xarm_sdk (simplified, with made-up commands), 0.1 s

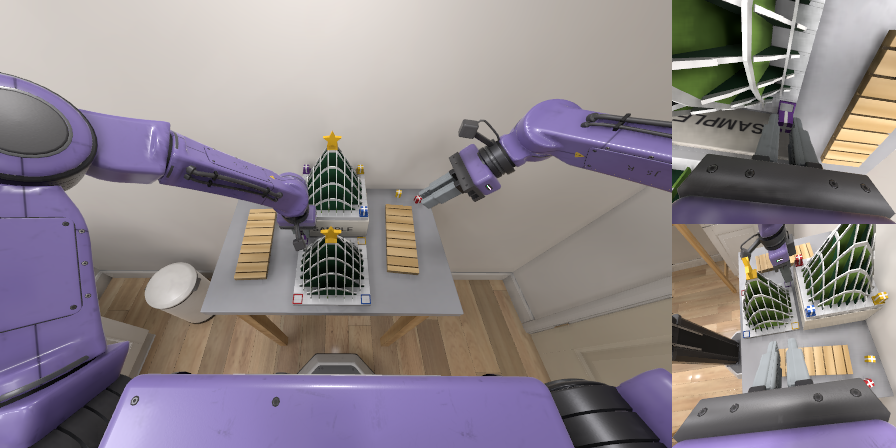R 459 -201 1131, 0 64 -77, 100 0 0, 13. L 493 101 941, 18 0 -98, 0 100 0, 18. Base. Head 0 54. Camera 124 0 1501, 58 0 -81, 1 -100 0
right.set_servo_cartesian([459.1, -200.7, 1130.7, 179.8, -40.0, 90.3])
right.set_gripper_position(122)
left.set_servo_cartesian([492.8, 101.4, 941.1, -180.0, 10.6, 179.9])
left.set_gripper_position(162)
base.move(0.0, 0.0, 0.0)
head.move(0.3, 54.5)

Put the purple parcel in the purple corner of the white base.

right.set_servo_cartesian([458.4, -200.7, 1131.3, 179.8, -40.1, 90.3])
left.set_servo_cartesian([492.0, 101.5, 928.3, -179.8, 10.8, 179.7])
left.set_gripper_position(128)
base.move(0.1, 0.0, 0.0)
head.move(0.5, 54.4)
